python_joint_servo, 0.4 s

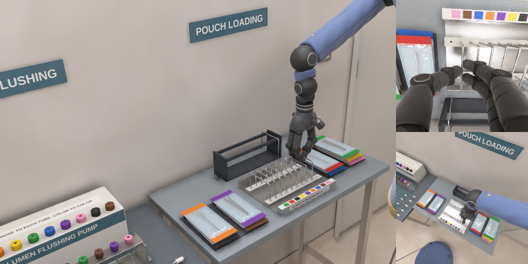R joints 98 54 -123 126 -65 -11 87, 563 -303 103, 0 2 -100, 32 95 2, 0, tips 0 -12 176, 15 10 178, -15 11 178. Torso joints 858. Base. Camera 21 936 859, 57 -69 -44, -79 -61 -6
arm.servo_j([1.713, 0.935, -2.147, 2.191, -1.128, -0.185, 1.516])
arm.gripper.move(0.000)
arm.move_thumb(0.000, -0.012, 0.176)
arm.move_index(0.015, 0.010, 0.178)
arm.move_middle(-0.015, 0.011, 0.178)
torso.move(0.858)
base.move(0.000, 0.000, 0.000)

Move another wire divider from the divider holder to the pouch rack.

arm.servo_j([1.707, 0.936, -2.148, 2.187, -1.124, -0.191, 1.510])
arm.gripper.move(0.001)
arm.move_thumb(0.000, -0.013, 0.176)
arm.move_index(0.015, 0.011, 0.178)
arm.move_middle(-0.015, 0.012, 0.178)
